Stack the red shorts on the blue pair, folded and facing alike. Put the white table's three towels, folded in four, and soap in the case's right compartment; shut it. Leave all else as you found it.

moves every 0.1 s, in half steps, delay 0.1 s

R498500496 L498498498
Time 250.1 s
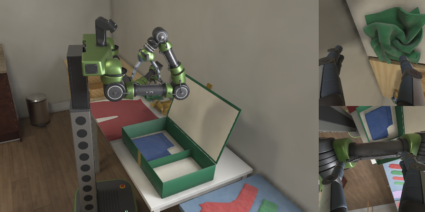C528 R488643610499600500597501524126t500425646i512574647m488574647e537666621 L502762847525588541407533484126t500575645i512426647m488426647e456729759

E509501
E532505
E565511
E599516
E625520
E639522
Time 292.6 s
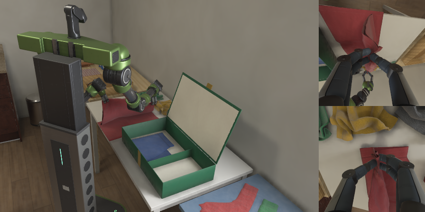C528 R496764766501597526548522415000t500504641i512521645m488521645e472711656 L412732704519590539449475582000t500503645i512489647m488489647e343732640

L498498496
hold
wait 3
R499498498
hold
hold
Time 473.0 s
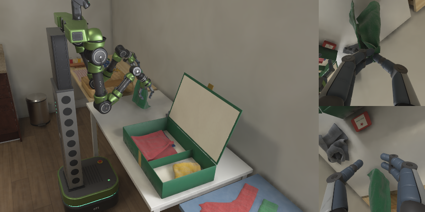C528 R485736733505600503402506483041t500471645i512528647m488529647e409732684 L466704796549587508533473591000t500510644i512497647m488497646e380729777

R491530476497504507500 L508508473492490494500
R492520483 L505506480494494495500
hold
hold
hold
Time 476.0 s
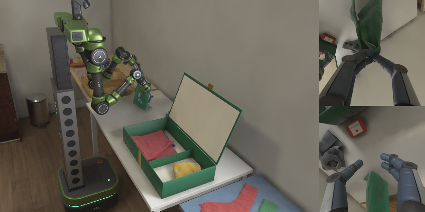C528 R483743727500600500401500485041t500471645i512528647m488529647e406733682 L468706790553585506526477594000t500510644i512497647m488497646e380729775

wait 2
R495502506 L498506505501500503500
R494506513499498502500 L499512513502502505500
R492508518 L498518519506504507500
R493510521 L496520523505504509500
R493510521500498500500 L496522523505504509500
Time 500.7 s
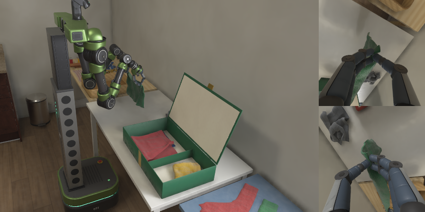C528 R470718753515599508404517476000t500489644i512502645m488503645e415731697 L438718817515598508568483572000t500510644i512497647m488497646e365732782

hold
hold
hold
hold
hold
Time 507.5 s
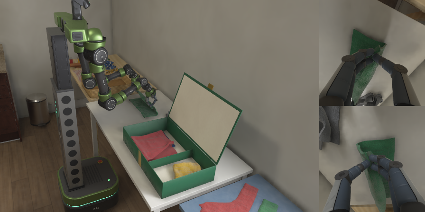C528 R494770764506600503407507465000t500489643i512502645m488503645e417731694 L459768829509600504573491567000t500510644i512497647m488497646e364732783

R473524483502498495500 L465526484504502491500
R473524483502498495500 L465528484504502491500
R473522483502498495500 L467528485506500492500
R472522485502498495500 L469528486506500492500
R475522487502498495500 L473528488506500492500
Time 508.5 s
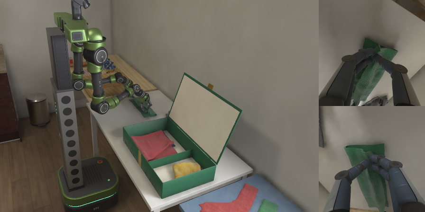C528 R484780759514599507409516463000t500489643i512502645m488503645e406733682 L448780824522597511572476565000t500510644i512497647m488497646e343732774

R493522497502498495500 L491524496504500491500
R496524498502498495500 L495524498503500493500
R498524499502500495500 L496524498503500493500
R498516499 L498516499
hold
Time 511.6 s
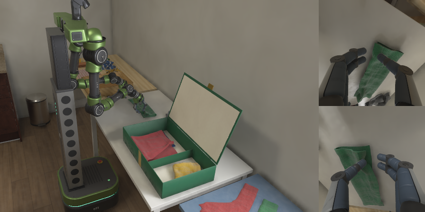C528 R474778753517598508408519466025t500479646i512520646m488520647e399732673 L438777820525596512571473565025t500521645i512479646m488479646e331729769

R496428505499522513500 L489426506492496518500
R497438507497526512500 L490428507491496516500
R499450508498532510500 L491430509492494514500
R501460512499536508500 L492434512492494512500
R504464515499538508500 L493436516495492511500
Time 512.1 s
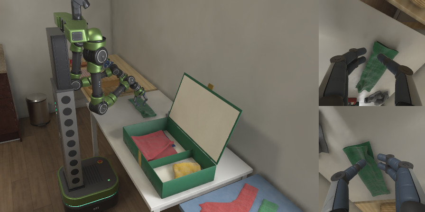C528 R474764755509599505402510483025t500479646i512520646m488520647e405733681 L435762821512599506571487569025t500521645i512479646m488479646e339731772

R507470519499538508500 L496440518496492509500
R509472519499536508500 L498444519496492509500
R511478520498532505500 L498450519496494509500
R512482521498530505500 L499454522497494507500
R512486521498528505500 L500458520497494507500
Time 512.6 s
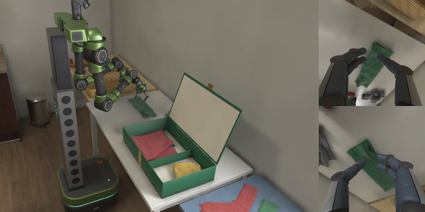C528 R475758759505600502401505509025t500479646i512520646m488520647e411732691 L434750825505600503568494573025t500521645i512479646m488479646e349732776

R512488521499528506500 L500460520498494505500
R512492521500526504500 L500462520498494505500
R511494518500522504500 L501466518498496505500
R508496512499514502500 L501476512
R504496506499508502500
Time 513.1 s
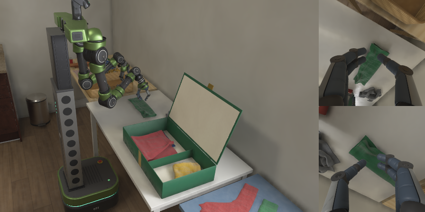C528 R478756763501600500404501528025t500479646i512520646m488520647e417730700 L434742829501600501565499576025t500521645i512479646m488479646e358732781

hold
L498498499
hold
hold
hold
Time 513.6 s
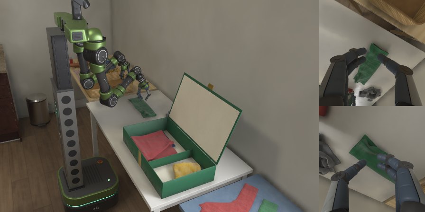C528 R478755764500600500405500532025t500479646i512520646m488520647e418729702 L434740830500600501565500576025t500521645i512479646m488479646e360732782

hold
R498500499
L501500498
R498500499
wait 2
R497506512500508500500t500496500i500504500m500504500
R495514526500516500500t500487500i500512500m500513500
R493520539502524501500t500486500i500514500m500515500
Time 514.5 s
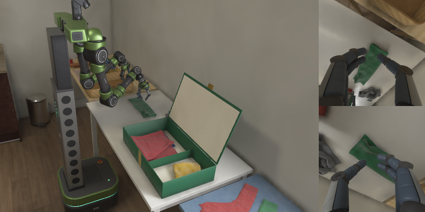C528 R478756765500600500405500532025t500478646i512521646m488520647e418729702 L435741830500600501565500576025t500521645i512479646m488479646e360732782

R492524542502528501500 L498498499
R492528547502530501500m500506500
R491532549500534500500
R491536553500536500500
R491540553500540500500
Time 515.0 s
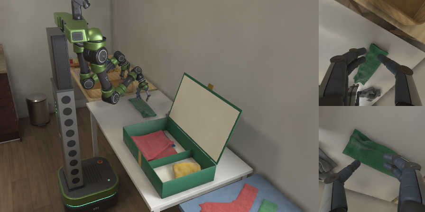C528 R477761774500600500413500550053t500464646i512534647m488535647e421726710 L435741830500600501565500576025t500521645i512479646m488479646e360732782

R490544555502542501500
R491546553502542501500
R491548553502542501500
R490548550502542501500
R492546547501540498500
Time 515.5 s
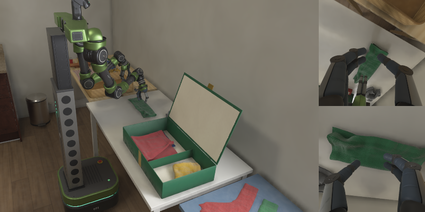C528 R475771785500600500432500573053t500464646i512535647m488535647e425721721 L435741830500600501565500576025t500521645i512479646m488479646e360732782

R493546539501538498500
R495544526500530500500
R495544515502524501500
R498542505502514501500
R499542502
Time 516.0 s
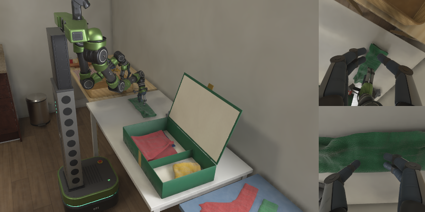C528 R474781793500600500452500588053t500464646i512535647m488535647e429714731 L435741830500600501565500576025t500521645i512479646m488479646e360732782

R501528498
R499516497
hold
hold
hold
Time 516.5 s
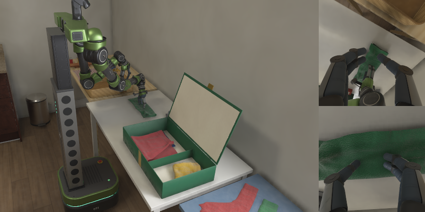C528 R474786794500600500455500589053t500464646i512535647m488535647e430712733 L435741830500600501565500576025t500521645i512479646m488479646e360732782

hold
hold
hold
R499496497
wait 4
R499502497
R499504497
R499506497
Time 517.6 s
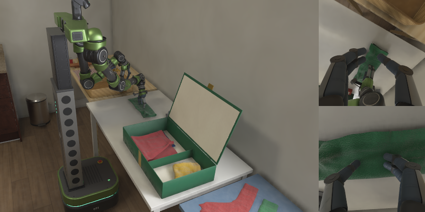C528 R474786794500600500455500589053t500464646i512535647m488535647e430712733 L435741830500600501565500576025t500521645i512479646m488479646e360732782

R499506497
R499506497
R499506497
R499504497
hold
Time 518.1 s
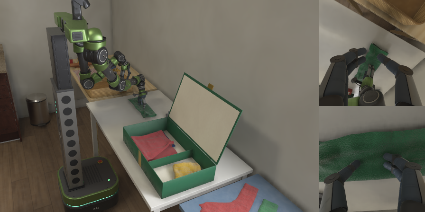C528 R474788794500600500455500589053t500464646i512535647m488535647e430712733 L435741830500600501565500576025t500521645i512479646m488479646e360732782

hold
Rt500503500i500498500m500497500
R499502497t500505500i500495500m500495500
hold
R499504497t500505500i500495500m500495500
Rt500505500i500495500m500495500
Rt500505500i500495500m500495500
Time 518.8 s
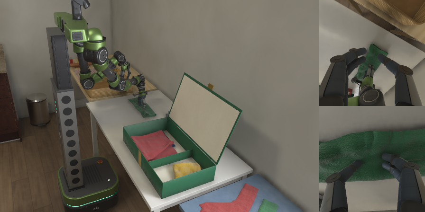C528 R474788794500600501455499589046t500468646i512531647m488531647e430712733 L435741830500600501565500576025t500521645i512479646m488479646e360732782

Rt500505500i500495500m500495500
Rt500506500i500495500m500495500
R499504497i500495500m500495500
Rt500506500i500495500m500495500
Rt500506500i500495500m500495500
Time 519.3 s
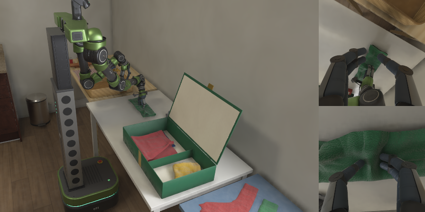C528 R474788794500600501455499589034t500475646i512526647m488526647e430712733 L435741830500600501565500576025t500521645i512479646m488479646e360732782

Rt500506500i500495500m500495500
R500504496t500506500i500495500m500495500
Rt500506500i500495500m500495500
Rt500506500i500495500m500495500
Rt500506500i500495500m500495500
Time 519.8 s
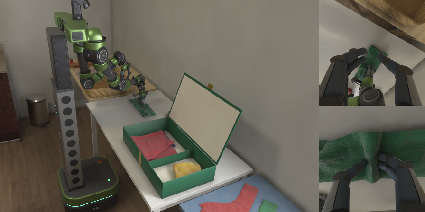C528 R474788794500600501455499589021t500482646i512520647m488520647e430712734 L435741830500600501565500576025t500521645i512479646m488479646e360732782

Rt500506500i500495500m500494500
Rt500507500i500495500m500494500
Rt500505500i500495500m500494500
Rt500501499i500494500m500493499
R499504497i500494500m500492499
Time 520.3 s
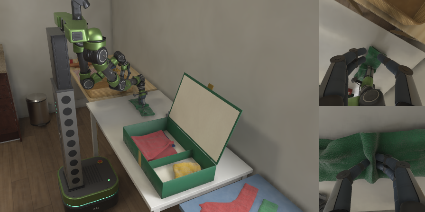C528 R474788794500600501455499589011t500487647i512516647m488516648e430712734 L435741830500600501565500576025t500521645i512479646m488479646e360732782

Ri500493499m500498499
Ri500493499
Ri500496499
Rt500511496i500491497m500490497
Rt500522489i500483492m500482493
Rt500531482i500476488m500474488
Ri500477488
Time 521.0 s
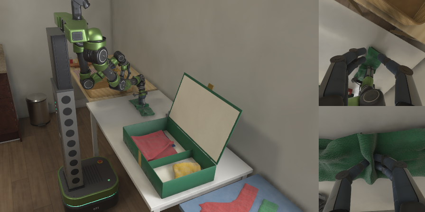C528 R474788794500600501455499589007t500487646i512511647m488512646e430712734 L435741830500600501565500576025t500521645i512479646m488479646e360732782

Rm500478489
hold
R498504495
hold
hold
R499504497
R499506497
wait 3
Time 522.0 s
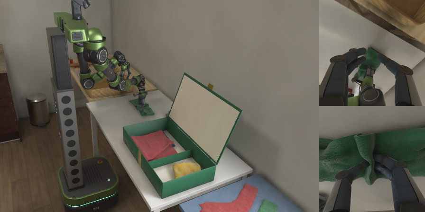C528 R474789794500600501455499589005t500488645i512510646m488510646e430711734 L435741830500600501565500576025t500521645i512479646m488479646e360732782

hold
hold
R499504497
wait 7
R499490493504498502500
R500476491507494503500
R500464489509492504500
R500456489512490503500
R503452488512490503500
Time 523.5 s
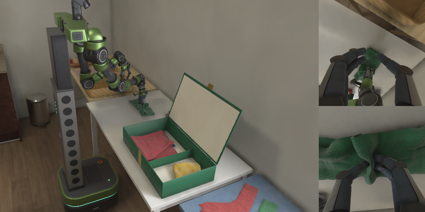C528 R474786793498600503453496588005t500488645i512510646m488510646e429714730 L435741830500600501565500576025t500521645i512479646m488479646e360732782

R503452488514490504500t500528483
R504452486512488503500
R504450486512484503500
R506448483509480500500
R508444482508476497500
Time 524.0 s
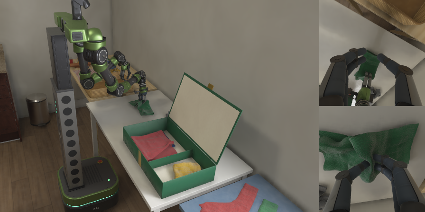C528 R475776791495599512446487583004t500489644i512510646m488510646e427719723 L435741830500600501565500576025t500521645i512479646m488479646e360732782

R510442478506474496500
R512438479506472496500
R513438475508470497500
R514436474509468495500
R517438468507466494500
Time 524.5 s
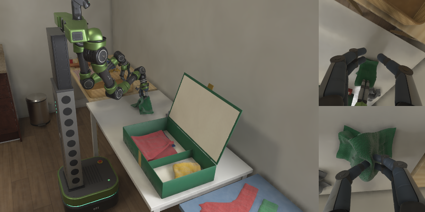C528 R477764788494598517431484571004t500489644i512510646m488510646e426722718 L435741830500600501565500576025t500521645i512479646m488479646e360732782

R517438468504466491500
R518440464500464489500t500527484
R519442463497462488500
R522442462496460485500
R523446460496460485500
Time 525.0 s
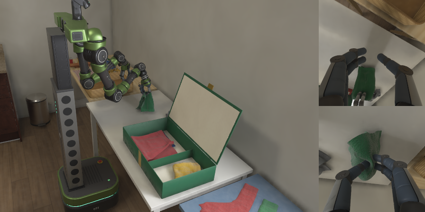C528 R481752781496598518415487551003t500489644i512510646m488509645e425724712 L435741830500600501565500576025t500521645i512479646m488479646e360732782

R524446456496460485500
R525446454494460484500
R524448456494460484500
R524448456493462486500
R523448458495464487500
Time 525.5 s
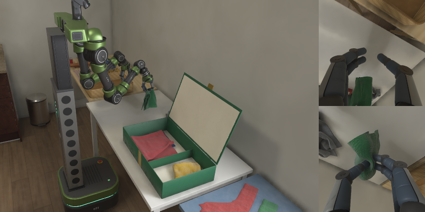C528 R487741773502599514403498525003t500489644i512510646m488509645e424726708 L435741830500600501565500576025t500521645i512479646m488479646e360732782

R523448460495466487500
R520450461496470485500
R519452463496472485500
R518452464496476485500
R518454466496478485500
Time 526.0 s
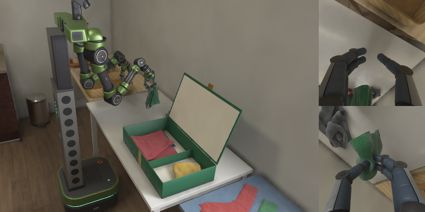C528 R492730765508599512400508502003t500489644i512510646m488509645e425727705 L435741830500600501565500576025t500521645i512479646m488479646e360732782

R517454468495480487500
R515456467497480488500
R516458470497482488500
R515460472497482488500
R512462473497484488500
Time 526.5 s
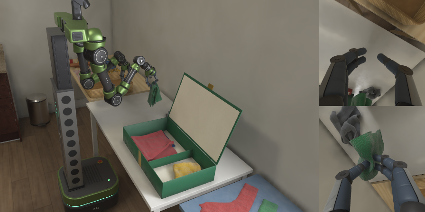C528 R496721758516598511402517487003t500489644i512510646m488508645e426727703 L435741830500600501565500576025t500521645i512479646m488479646e360732782

R512464475496484489500
R512464475496484489500
R511466476498484490500
R508476482
hold
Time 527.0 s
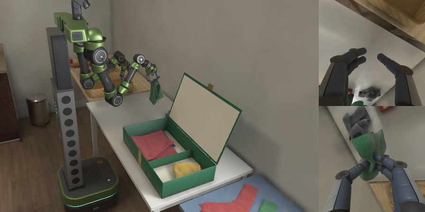C528 R499714753522597511406524475002t500489644i512510646m488508645e428727702 L435741830500600501565500576025t500521645i512479646m488479646e360732782

hold
hold
R498498499
hold
hold
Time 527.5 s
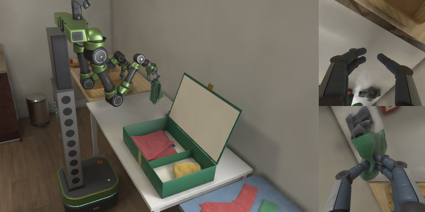C528 R500712752523597512407525473002t500489644i512510646m488508645e428727702 L435741830500600501565500576025t500521645i512479646m488479646e360732782

hold
hold
hold
hold
hold
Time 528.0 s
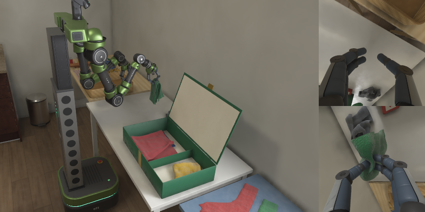C528 R500712752523597512407525473002t500489644i512510646m488508645e428727702 L435741830500600501565500576025t500521645i512479646m488479646e360732782

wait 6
B495495500
B486485500
B475473499
B467464499
B463460499
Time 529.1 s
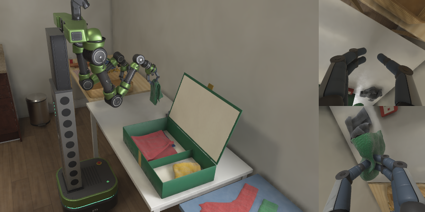C528 R498713747523597511407525473002t500489644i512510646m488508645e426727695 L433741825500600500565500576025t500521645i512479646m488479646e358732774

B464462499
B470469499
B480479500
hold
B500496500
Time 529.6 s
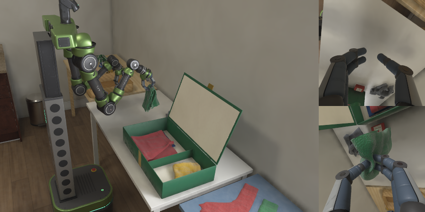C528 R491712720523597512407526474002t500489644i512510646m488508645e419727672 L426740799500600502565499576025t500521645i512479646m488479646e352732751

B502491500
B500482500
B499474500
B499466500
B499459501
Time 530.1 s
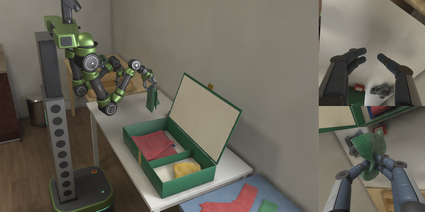C528 R494712717523597511407525473002t500489644i512510646m488508645e422727666 L429741795500600500565500576025t500521645i512479646m488479646e354732746

B499453502
B499448502
B499444501
B499440501
B499435501
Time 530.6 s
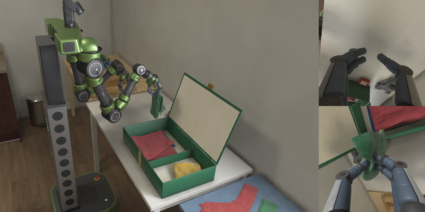C528 R505712694523597511407525473002t500489644i512510646m488508645e433727644 L440741772500600501565500576025t500521645i512479646m488479646e365732723

B499431501
B499429501
B499427502
B499426502
B499426502
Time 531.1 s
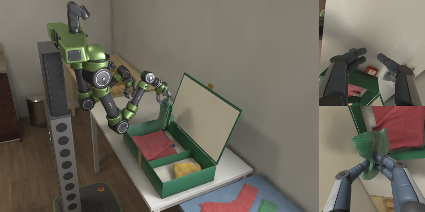C528 R521712662523597512407525473002t500489644i512510646m488508645e449727612 L455741740500600501564500576025t500521645i512479646m488479646e381732691

B499427501
B499429501
B499431502
B499433502
B499436501
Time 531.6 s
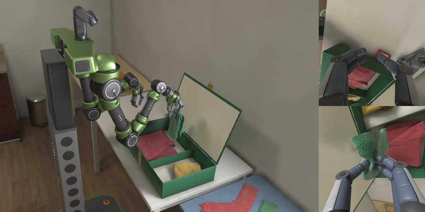C528 R538712629523597512407525472002t500489644i512510646m488508645e467727579 L472740706500600501564499577025t500521645i512479646m488479646e398732657

B499441501
B499446501
B499452501
B499458501
B500464501
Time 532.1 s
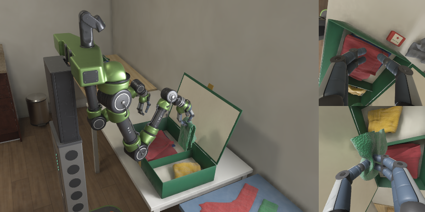C528 R551712603523597512407525472002t500490644i512510646m488508645e480727552 L485740680500600501564499577025t500521645i512479646m488479646e411732631

B500470501
B500478500
B499485500
hold
hold
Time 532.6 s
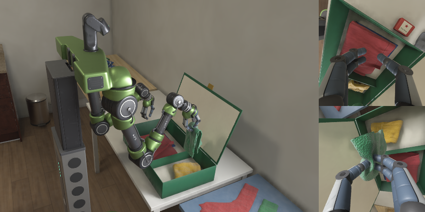C528 R558712590523597512407525472002t500490644i512510646m488508645e487727540 L492740667499600501564499577025t500521645i512479646m488479646e418732618

hold
hold
hold
hold
hold
